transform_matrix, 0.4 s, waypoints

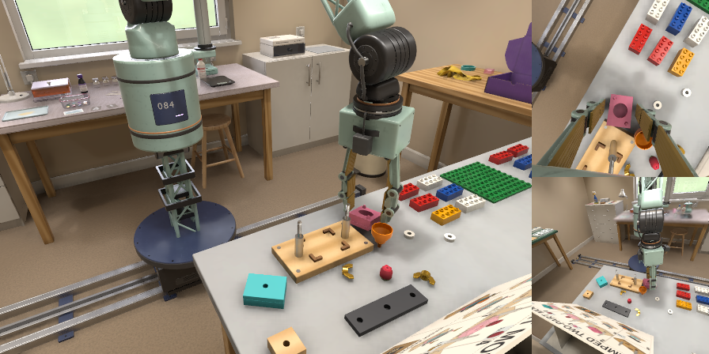R 921 246 45, -3 7 -100, 93 37 0, 76. Camera 1393 -244 500, -78 39 -49, 46 89 -3
matrix: -0.374 0.927 -0.028 0.921 0.924 0.375 0.070 0.246 0.075 0.000 -0.997 0.045; gripper: 0.076

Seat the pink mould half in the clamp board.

matrix: -0.374 0.927 -0.030 0.921 0.924 0.375 0.070 0.246 0.076 -0.002 -0.997 0.045; gripper: 0.046
